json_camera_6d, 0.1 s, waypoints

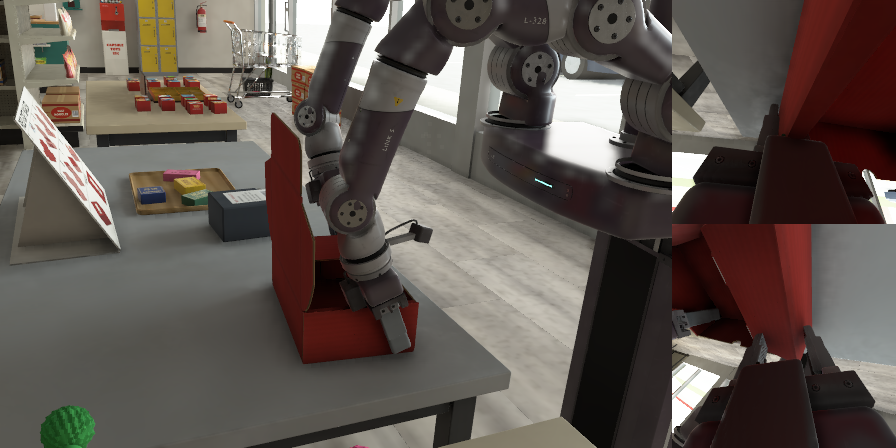R 18 30 1057, 23 97 -4, -26 10 96, 54. L 86 163 867, 32 85 42, -26 -35 90, 17. Base. Camera 472, 4 -94 -34
{"right": {"position": [0.018, 0.030, 1.057], "rotation": [-0.937, 0.214, -0.276, -0.260, 0.098, 0.961], "gripper": 0.054}, "left": {"position": [0.086, 0.163, 0.867], "rotation": [-0.910, 0.400, -0.108, -0.260, -0.347, 0.901], "gripper": 0.017}, "base": [0.000, 0.000, 0.000]}

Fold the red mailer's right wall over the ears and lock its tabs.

{"right": {"position": [0.021, 0.043, 1.056], "rotation": [-0.939, 0.241, -0.246, -0.262, -0.038, 0.964], "gripper": 0.054}, "left": {"position": [0.089, 0.169, 0.871], "rotation": [-0.896, 0.435, -0.085, -0.255, -0.349, 0.902], "gripper": 0.017}, "base": [0.000, 0.000, 0.000]}
